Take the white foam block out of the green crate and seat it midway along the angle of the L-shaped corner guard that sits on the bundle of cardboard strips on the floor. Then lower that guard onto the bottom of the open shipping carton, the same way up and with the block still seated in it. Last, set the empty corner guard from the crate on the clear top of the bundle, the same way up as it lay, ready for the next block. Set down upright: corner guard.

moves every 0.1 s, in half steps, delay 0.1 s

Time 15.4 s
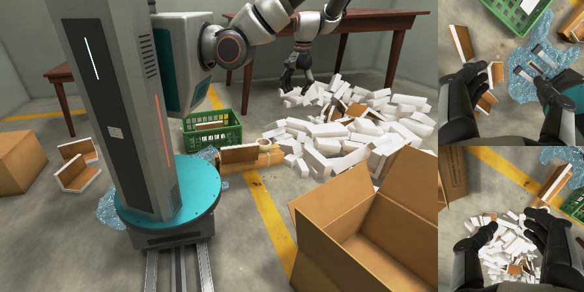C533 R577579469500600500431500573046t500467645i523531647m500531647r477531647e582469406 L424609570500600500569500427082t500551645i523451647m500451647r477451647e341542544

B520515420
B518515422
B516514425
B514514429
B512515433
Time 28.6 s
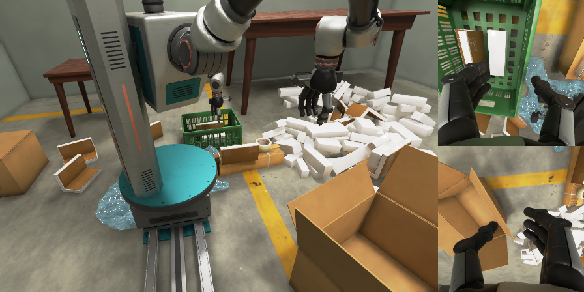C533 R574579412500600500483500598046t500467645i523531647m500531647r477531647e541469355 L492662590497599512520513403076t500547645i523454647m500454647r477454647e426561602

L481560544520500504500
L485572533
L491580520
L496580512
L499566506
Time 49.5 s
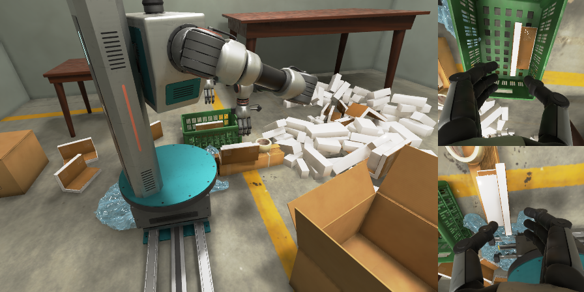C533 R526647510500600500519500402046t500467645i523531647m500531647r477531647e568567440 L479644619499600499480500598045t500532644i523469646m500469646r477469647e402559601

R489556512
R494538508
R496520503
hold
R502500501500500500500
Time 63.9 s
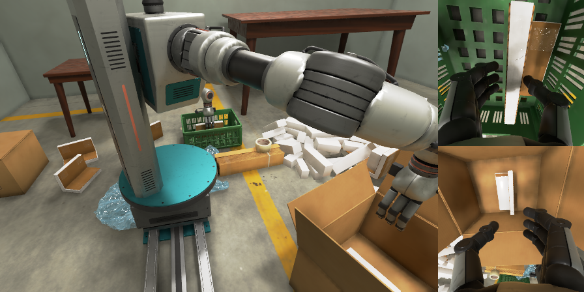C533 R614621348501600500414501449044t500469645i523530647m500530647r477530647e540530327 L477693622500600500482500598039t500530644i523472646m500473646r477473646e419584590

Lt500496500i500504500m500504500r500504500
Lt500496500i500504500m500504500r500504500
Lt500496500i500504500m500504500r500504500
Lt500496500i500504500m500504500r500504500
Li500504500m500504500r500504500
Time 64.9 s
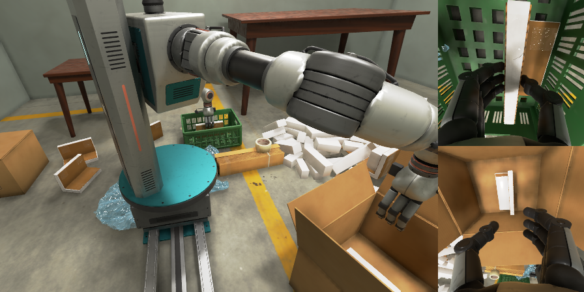C533 R614621348501600500414501449044t500469645i523530647m500530647r477530647e540530327 L477693622500600500482500598023t500523645i523482646m500482647r477483646e419584590

Lt500495499i500501500m500503500r500501500
Lt500485495i500504498m500508498r500505498
Lt500477491i500509496m500512496r500511496
Lt500477491i500511496m500512496r500512496
L500498500t500478491i500512496m500513495r500513496
L500482500
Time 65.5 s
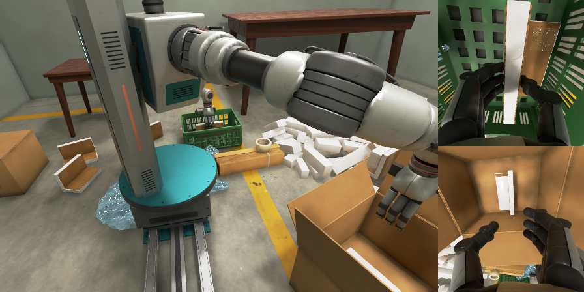C533 R614621348501600500414501449044t500469645i523530647m500530647r477530647e540530327 L477693622500600500482500598020t500520644i523483646m500483647r477483646e419584590

L500462500
L503440499
L500424500
L500406500
L502394501
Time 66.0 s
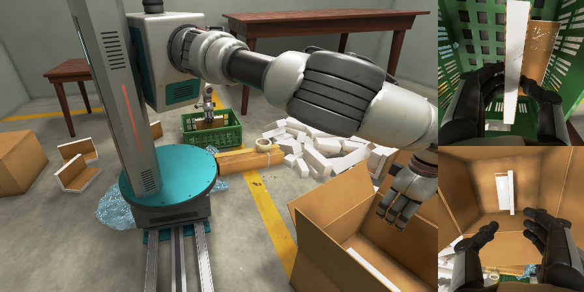C533 R614621348501600500414501449044t500469645i523530647m500530647r477530647e540530327 L477681622500600500482500598019t500520644i523483646m500483647r477484647e413577595

L502388501
L502390496
L510396481
L520408458499498502500
L532440431
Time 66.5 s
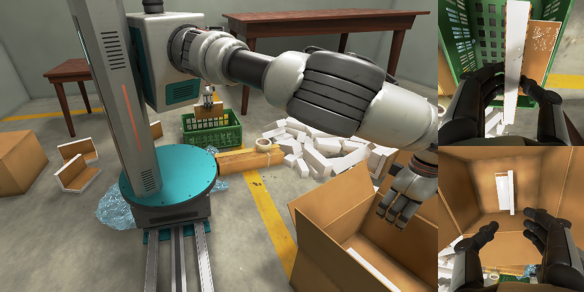C533 R614621348501600500414501449044t500469645i523530647m500530647r477530647e540530327 L478650619501600501482500598019t500520644i523483646m500483647r477484647e402560601

L542472412497498501500
L548492401497496501500
L547498398e542518497
L547502398500498500500
L546504400500498500500
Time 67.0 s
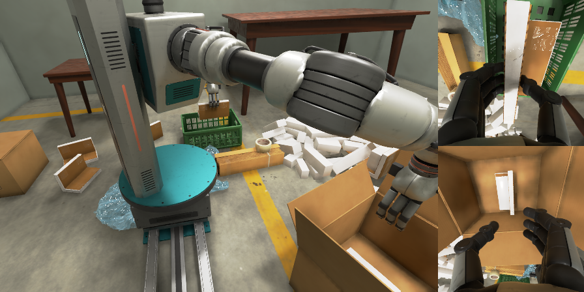C533 R614621348501600500414501449044t500469645i523530647m500530647r477530647e541530327 L490644594500600500479500598019t500520644i523483646m500483647r477484647e411564600

L546504400498498499500
L544502399498498499500
L544502399499498502500
L546502400499496502500
L547502398
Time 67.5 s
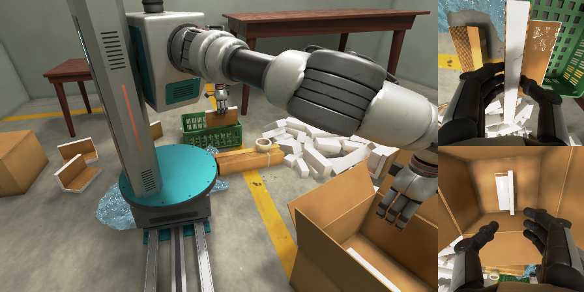C533 R614621348501600500414501449044t500469645i523530647m500530647r477530647e541530327 L501645569500600500477500597019t500520644i523483646m500483647r477484647e424572597

L547502398
L546502400500498500500e576528463
L546504400500496500500e576526459
L546504400
L544510401500498500500
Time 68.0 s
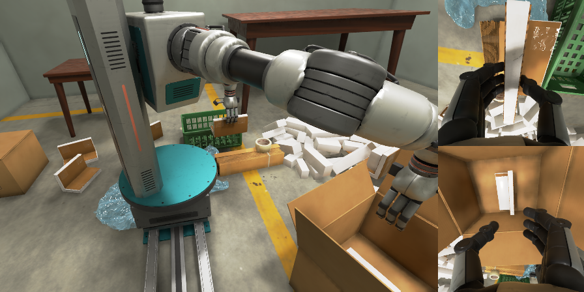C533 R614621348501600500414501449044t500469645i523530647m500530647r477530647e541530327 L514646541500600500474500597019t500520644i523483646m500483647r477484647e445581587

L541528411
L535550421498498499500
L524570447
L513578471
L504566488501500498500
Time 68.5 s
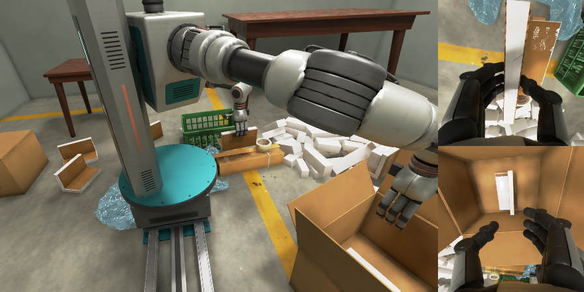C533 R614621348501600500414501449044t500469645i523530647m500530647r477530647e541530327 L524659518499600500473500596019t500520644i523483646m500483647r477484647e460592569

L499548497
L499524502
hold
hold
L500500500
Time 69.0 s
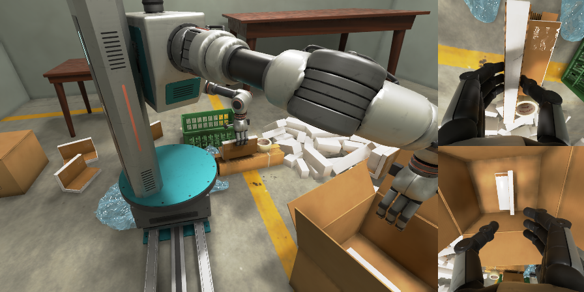C533 R614621348501600500414501449044t500469645i523530647m500530647r477530647e541530327 L524667517500600500473500596019t500520644i523483646m500483647r477484647e459594567

L500502500
L500512500
L500524500
L500528500
L500526500
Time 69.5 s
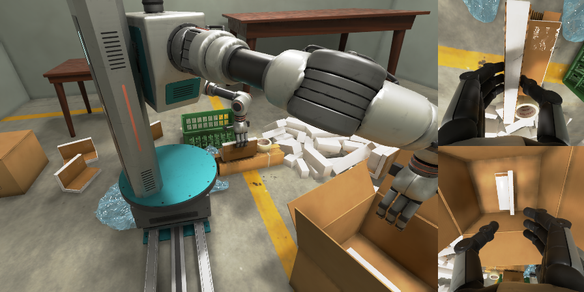C533 R614621348501600500414501449044t500469645i523530647m500530647r477530647e541530327 L524671517500600500473500596019t500520644i523483646m500483647r477484647e459595566

L500524500
L500520500
L500512500
Lt500480491r500513494
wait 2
Lt500489497i500506499m500507498r500507498
L500500500t500500501i500501500m500500501r500500501
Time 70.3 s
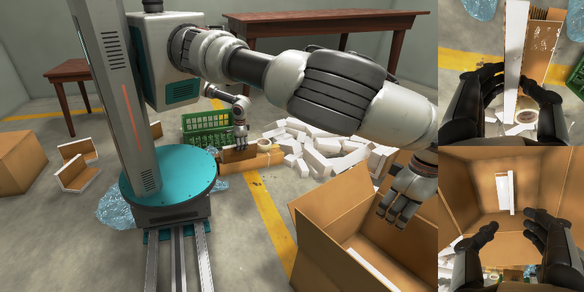C533 R614621348501600500414501449044t500469645i523530647m500530647r477530647e541530327 L524675517500600500473500596019t500520644i523483646m500483646r477484646e459596564

Lt500501500i500499500m500499500r500499500
L498498499t500501500i500498500m500498500r500499500
L498482499t500502499m500498499r500498499
L500464500t500502500i500497500m500497500r500497500
L502448501t500509500i500491500m500490500r500489500
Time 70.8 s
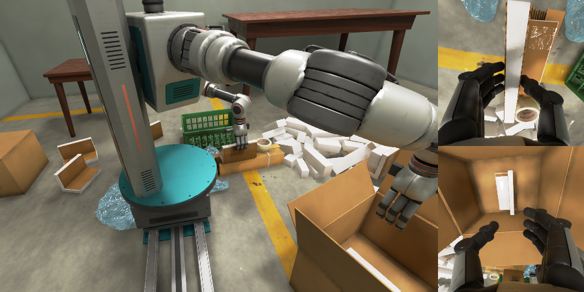C533 R614621348501600500414501449044t500469645i523530647m500530647r477530647e541530327 L524673517500600500473500596025t500523644i523480647m500481647r477481647e459596565

L499436502t500511500i500488500m500488500r500487500
L500418500t500509500
L500406500e517466527
L502404501r500498500
L500412500
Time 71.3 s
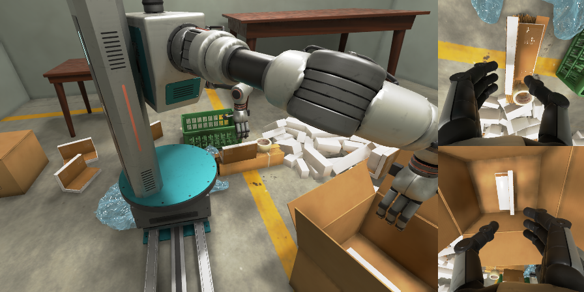C533 R614621348501600500414501449044t500469645i523530647m500530647r477530647e541530327 L524649517501600500473500596047t500533645i523468647m500469647r477468647e461588573

L500430500
L500454500
L502478501
hold
hold
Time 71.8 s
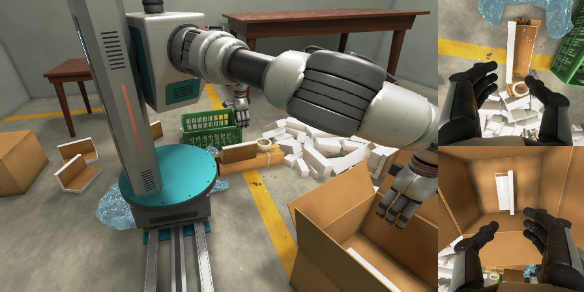C533 R614621348501600500414501449044t500469645i523530647m500530647r477530647e541530327 L524638517500600500473500596048t500533645i523468647m500468647r477468647e463584574

hold
hold
hold
hold
hold
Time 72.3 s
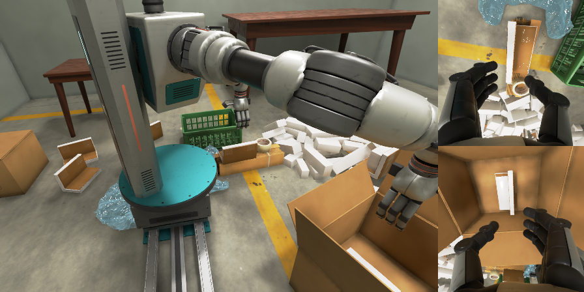C533 R614621348501600500414501449044t500469645i523530647m500530647r477530647e541530327 L524638517500600500473500596048t500533645i523468647m500468647r477468647e464584574

hold
hold
hold
hold
hold
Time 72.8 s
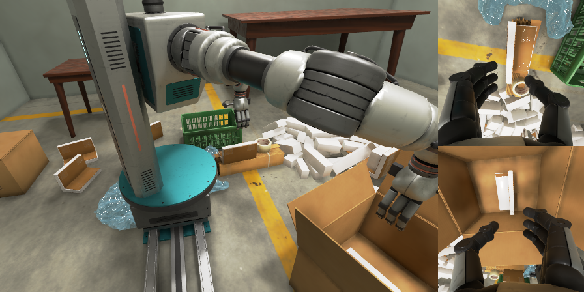C533 R614621348501600500414501449044t500469645i523530647m500530647r477530647e541530327 L524638517500600500473500596048t500533645i523468647m500468647r477468647e464584574

done
